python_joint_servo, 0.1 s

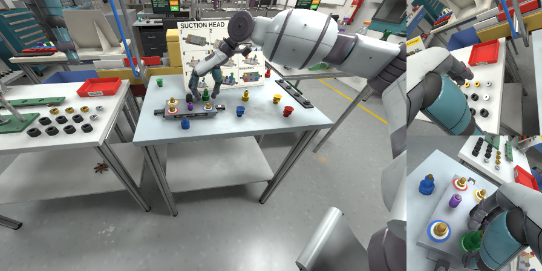R joints 123 81 -80 107 109 -64 -30, 672 -408 56, 0 -1 -100, 60 80 -1, 41, tips 21 28 153, 34 88 155, 9 89 154. L joints 139 24 -74 99 69 -98 70, 768 -45 265, 0 0 -100, -100 0 0, 119, tips 22 14 152, 30 -130 154, 6 -130 154. Torso joints 283. Base. Camera 241 -51 374, 55 -44 -71, -62 -78 0
right.servo_j([2.143, 1.405, -1.402, 1.873, 1.894, -1.111, -0.516])
right.gripper.move(0.041)
right.move_thumb(0.021, 0.028, 0.153)
right.move_index(0.034, 0.088, 0.155)
right.move_middle(0.009, 0.089, 0.154)
left.servo_j([2.419, 0.423, -1.294, 1.722, 1.199, -1.713, 1.218])
left.gripper.move(0.119)
left.move_thumb(0.022, 0.014, 0.152)
left.move_index(0.030, -0.130, 0.154)
left.move_middle(0.006, -0.130, 0.154)
torso.move(0.283)
base.move(0.000, 0.000, 0.000)

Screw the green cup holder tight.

right.gripper.move(0.039)
right.move_thumb(0.021, 0.030, 0.153)
right.move_index(0.034, 0.086, 0.155)
right.move_middle(0.010, 0.088, 0.154)
